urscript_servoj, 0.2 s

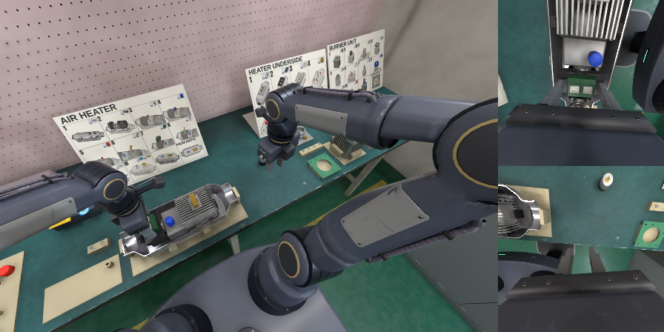R joints 12 -7 10 120 -21 67 -4, 311 -280 192, 0 0 -100, 16 -99 0, 30. L joints 16 25 46 119 -41 62 -35, 355 118 121, 0 0 -100, -100 -1 0, 66. Torso joints 516. Base. Head -29 53. Camera 36 -36 671, 52 -29 -80, -49 -87 0
servoj([0.2060, -0.1145, 0.1707, 2.0858, -0.3600, 1.1763, -0.0613]) # right
rq_move(186) # right
servoj([0.2779, 0.4298, 0.8105, 2.0751, -0.7072, 1.0764, -0.6067]) # left
rq_move(102) # left
set_torso([0.516])
set_base([0.000, 0.000, 0.0000])
set_head([-0.5073, 0.9296])

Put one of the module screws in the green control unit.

rq_move(116) # left
set_base([0.000, 0.000, -0.0003])
